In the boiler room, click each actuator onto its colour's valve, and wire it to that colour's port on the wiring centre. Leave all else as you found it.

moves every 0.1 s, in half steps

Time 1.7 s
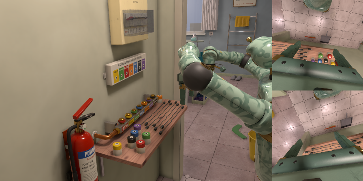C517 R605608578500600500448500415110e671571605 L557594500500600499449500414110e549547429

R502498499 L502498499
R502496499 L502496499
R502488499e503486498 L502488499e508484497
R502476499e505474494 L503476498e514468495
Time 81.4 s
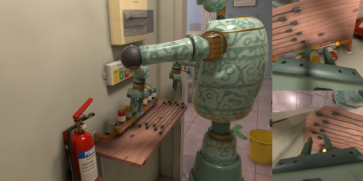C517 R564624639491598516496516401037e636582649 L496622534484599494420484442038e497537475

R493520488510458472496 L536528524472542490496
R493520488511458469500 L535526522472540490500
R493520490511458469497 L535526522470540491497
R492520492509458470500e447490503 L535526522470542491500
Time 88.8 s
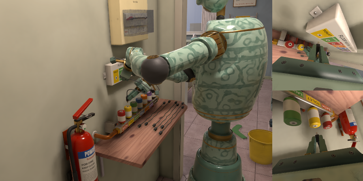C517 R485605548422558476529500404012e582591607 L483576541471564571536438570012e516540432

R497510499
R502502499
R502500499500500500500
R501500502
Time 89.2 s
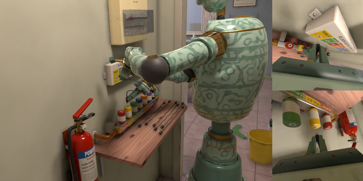C517 R485606548422557476529500404012e582591606 L482575541471564571537439570012e515540432

R501500502
R503502501 L499502503
R503504503497500499500 L494504507500498500500
R502510504 L489504509
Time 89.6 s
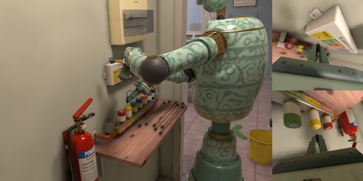C517 R485607548422557476529499404012e583591607 L481576542471564571537439570012e515541433

R501514502497500499500 L484502509
R502514499 L485500506
R502512499 L489498505
R500510500 L492498506
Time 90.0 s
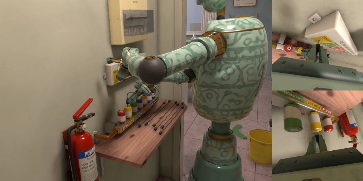C517 R485610549422557475529498404012e584592607 L478576543470564571536439570012e513541435

R500510500 L492498506
R502514499 L487498506
R502520499501500497500 L482498510500498500500
R500530500502500495500 L471500514502496504500
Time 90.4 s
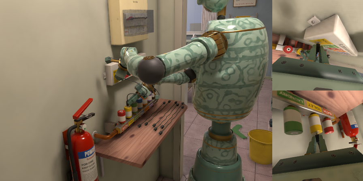C517 R485612548421557476528499404012e584593606 L476576544471565570536439571012e512542436

R500542500502500490500 L459502522505494507500
R500544500502498488500 L456502523506492508500
R500538500 L460500519
R502528499500498489500 L471500514504496505500
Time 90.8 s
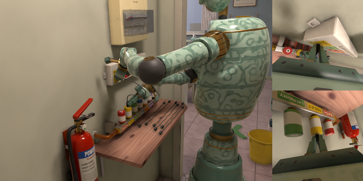C517 R485613548421557477528500404012e584592606 L475576545469564571536439571012e511543438

R502510499498498494500 L489500505502500499500
R502500499498498496500 L499500498500500500500
R503498501 L500500500
hold
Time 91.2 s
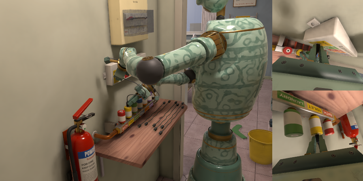C517 R485613549422557476529498404012e585593606 L475576545470564571536439570012e512542437

R501498502
L499500503500500500500
hold
L500500500
hold
R503498501500500500512 L500500500500500500512
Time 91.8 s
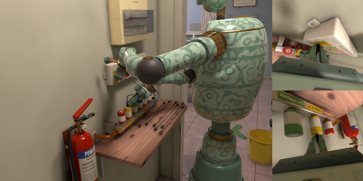C517 R485613549422558476529498404012e584593606 L475576545471564571536439570012e512542437

hold
hold
R500500500
R507498501 L504492494500498500500
R522496506501498497500e507500517 L511482484498496501500
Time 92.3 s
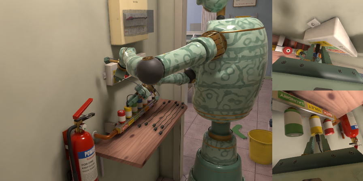C517 R485613549422558476529498404024e585593606 L475576545470564571536439570024e512542436

R550494505504496494500 L524464474495492498500
R579492496508492488500 L541448469492486497500
R603494477508486483500 L558442477489480494500
R615498453508480479500e527516502 L571446493483476490500
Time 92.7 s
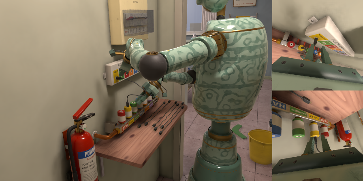C517 R500612547428564474534500406024e590596610 L483567539465568565528442576024e514537433

R619508453511478476500e521514498 L584460514479470487500
R618516475517476469500 L595476529477464486500
R606524520523476466500 L602502541475460487500e427440638
R584528568526478465500 L603530552475462487500
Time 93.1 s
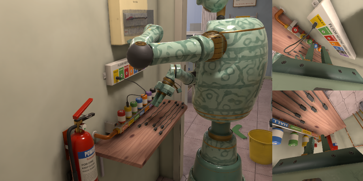C517 R523615543447580472549502413024e595598611 L501562544459580544503453588024e502529452

R563534606529480466500 L594554555476464489500
R547536624531482467500 L579570553479466492500
R540536629532484469500 L564582547482464493505
R541534630533486471500 L551590537482464495500
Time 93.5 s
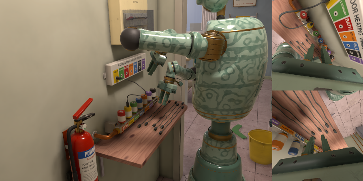C517 R533621563466593483559507420024e598593626 L516573553456587523481466592024e497519488

R547534630533486471500 L536598528482464495505
R552534630532486469500 L522604521483464496500
R553532628532486469500e524468555 L511608515482462499505e522554586
R553532628533484471500e528472549 L502610510482462499500e525564574
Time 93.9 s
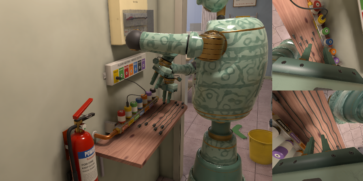C517 R544629592489599505570511430024e602586639 L522597559455589496453480586039e501525511

R553530628532484469500e528472545 L499610507482462499500e527570562
R552528630530486469500e528472540 L494606507483464501500e529572553
R545526631530486469500e525474533 L490602507483464501500e532574545
R540526633530486469500e522480525 L485602506480464500500e536578539
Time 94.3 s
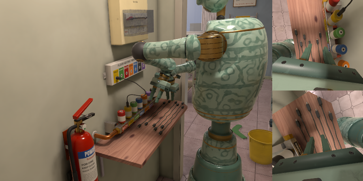C517 R555635619508596526580510440024e609580647 L521619561458586472431490572039e507540523

R526526626530486469500 L480602504482464499503
R507528612530486469500 L475600502482464499500
R492524588526488474500 L476582500487470499500
R483516557518490481500 L481560497491480499500
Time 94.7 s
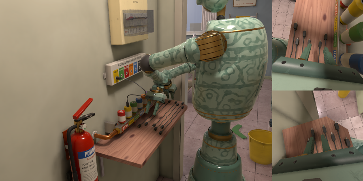C517 R557641642524585546586503449024e608579648 L516639561468581451415499553042e517556530

R485510530510494489500 L488534498496488500500
L496514500
hold
hold
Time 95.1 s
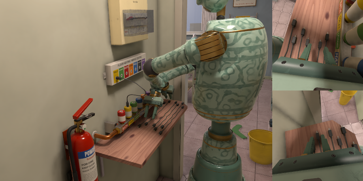C517 R555643646527582551588501452024e605579646 L515644561471580448413500549042e520560531

hold
hold
R503508507 L493508490500498500500
R508518514 L490516482500496500500
R508524514 L489524481500496500500
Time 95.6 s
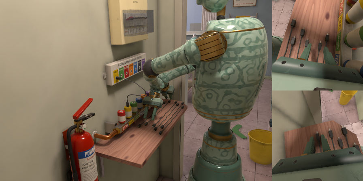C517 R556645648527582551588501452024e606580646 L514646560472580447412500547042e519561529

R507524510 L493526488
R505524507 L497526493500498500500
R503522503 L498520494
L501512497
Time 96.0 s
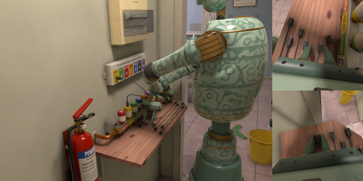C517 R556649649527582551588501452024e606581645 L513650558472580447411500546042e520565528

R500504500
hold
hold
hold
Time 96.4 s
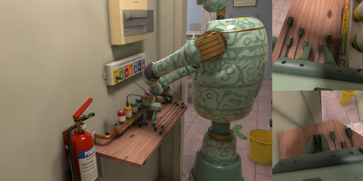C517 R556650649527582551588501452024e606582645 L513651558472580447411500546042e521565529

R501498497502498499476 L499500498500500500460
L499500498500500500460
R502498499500500500500 L500500500500500500460
R500498500 L502498499500500500488
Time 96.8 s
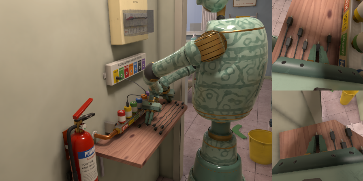C517 R557650649527582551588501452012e606582645 L512651558472580447411500546012e521565528

R500500500
hold
L500500500
hold
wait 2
